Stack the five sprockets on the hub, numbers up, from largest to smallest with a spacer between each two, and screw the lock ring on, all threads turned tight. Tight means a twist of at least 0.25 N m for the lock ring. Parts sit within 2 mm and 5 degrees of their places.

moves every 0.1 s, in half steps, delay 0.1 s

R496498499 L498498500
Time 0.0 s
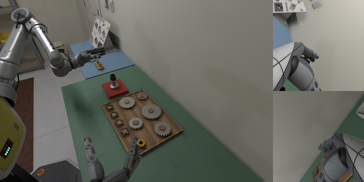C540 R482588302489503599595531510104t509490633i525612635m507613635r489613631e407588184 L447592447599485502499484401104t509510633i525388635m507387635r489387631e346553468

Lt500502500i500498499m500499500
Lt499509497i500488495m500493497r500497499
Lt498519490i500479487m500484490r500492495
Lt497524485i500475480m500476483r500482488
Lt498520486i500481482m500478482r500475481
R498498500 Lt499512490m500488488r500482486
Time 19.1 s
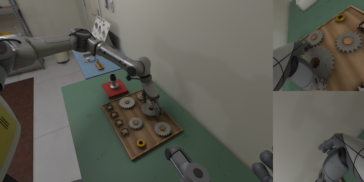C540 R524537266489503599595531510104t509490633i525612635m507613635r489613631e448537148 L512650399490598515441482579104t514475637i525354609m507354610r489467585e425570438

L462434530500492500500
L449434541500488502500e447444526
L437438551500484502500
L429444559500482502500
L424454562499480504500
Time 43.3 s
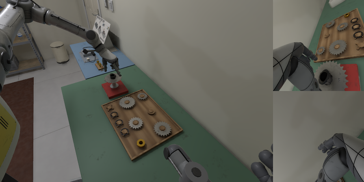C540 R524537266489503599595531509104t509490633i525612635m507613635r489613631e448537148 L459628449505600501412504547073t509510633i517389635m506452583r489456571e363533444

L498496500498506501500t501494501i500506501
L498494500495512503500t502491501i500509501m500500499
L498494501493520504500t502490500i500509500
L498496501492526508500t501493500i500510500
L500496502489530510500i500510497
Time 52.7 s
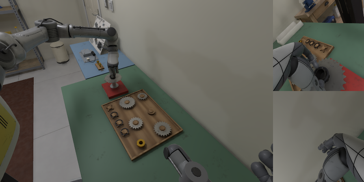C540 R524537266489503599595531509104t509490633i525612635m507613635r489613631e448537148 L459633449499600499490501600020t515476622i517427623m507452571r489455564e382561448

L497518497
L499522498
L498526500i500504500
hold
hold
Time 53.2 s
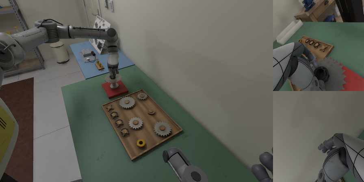C540 R523537265489503599595531510104t509490633i525612635m507613635r489613631e448537148 L459635448500600499490501599022t515478621i518427621m507452571r489455564e382562448

hold
L496518501500500500500
Lt500494500i500502501
Lt500498500i500501501
Lt500501500i500500501
Li500499501
hold
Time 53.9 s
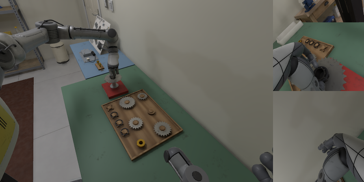C540 R524537265489503599595531510104t509490633i525612635m507613635r489613631e448537148 L459635448500600498490502600024t515480622i518428620m507452571r489455564e383562447

Lt500501500i500499500
Li500499500
Lt500501500i500499499
hold
Lt500499500
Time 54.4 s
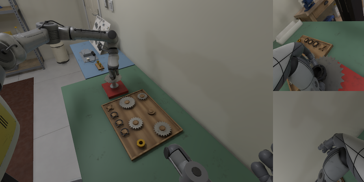C540 R524537266489503599595531509104t509490633i525612635m507613635r489613631e448537148 L459637448499600499490501600027t514482622i518424621m507452571r489455564e382563447

L498496500i500501500
L499488498
L499478498
L499470498
L498470500
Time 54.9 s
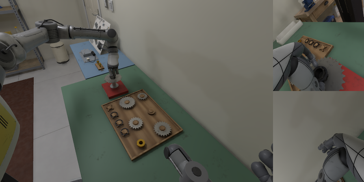C540 R524537266489503599595531509104t509490633i525612635m507613635r489613631e448537148 L459635448499600499490501600026t515481622i518424621m507452571r489455564e382562448

L498480500i499497501m500501504r500501503
Li499495502m500501506r500501505
Lm500500506r500501505
Lm500500505r500501504
L499496498i500499501
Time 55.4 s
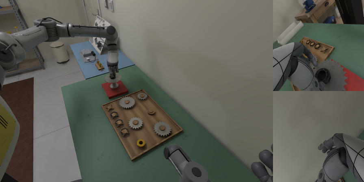C540 R524537266489503599595531509104t509490633i525612635m507613635r489613631e448537148 L459631449499600499490501600028t515481622i517420623m507453577r489456569e382560448

L496488499501496496500r500501502
L496482499502492492500i500499500m500500501r500500501
L494482499503486488500
L495486497504482484500e465458500
L492490498505480481500e456450494
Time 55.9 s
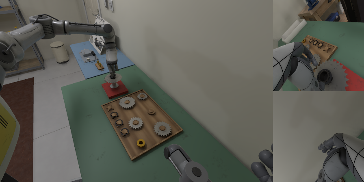C540 R524537266489503599595531510104t509490633i525612635m507613635r489613631e448537148 L459629449505600501483500599028t515480622i517419623m507453580r489456571e378556448

L492492498505478479500
L492494498505478481500
L493496496506480483500
L495496497506484485500
L495498497505488489500
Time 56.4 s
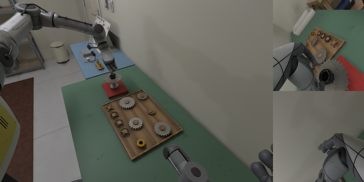C540 R524537266489503599595531510104t509490633i525612635m507613635r489613631e448537148 L458627449520598508465499594028t515480622i517418623m507453580r489456571e368543446

L496498499502494492500
L496498499501498496500
hold
hold
L499508498
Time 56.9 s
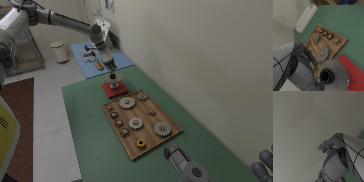C540 R524537266489503599595531509104t509490633i525612635m507613635r489613631e448537148 L458627449524596510461500592028t515480622i517418623m507453580r489456571e366537445

L499516498
L498522500
L498522500
L499518498
L498512500
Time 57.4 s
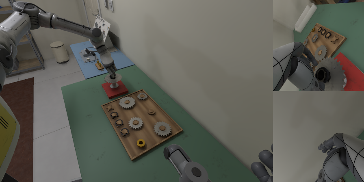C540 R524537266489503599595531509104t509490633i525612635m507613635r489613631e448537148 L458632449524596510461500592028t515480622i517418623m507453580r489456571e366541446

L498506500
L499504498
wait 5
L498498500
hold
L498496500
hold
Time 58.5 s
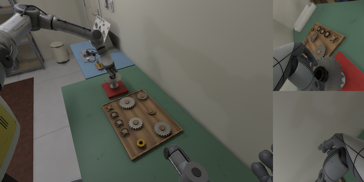C540 R524537266489503599595531509104t509490633i525612635m507613635r489613631e448537148 L458634449524596510461500592028t515480622i517418623m507453580r489456571e366544446

hold
Lt500499500i500501500
Lt500496500i500504500
hold
Lt501496500i501504500
Lt501496500i501504500
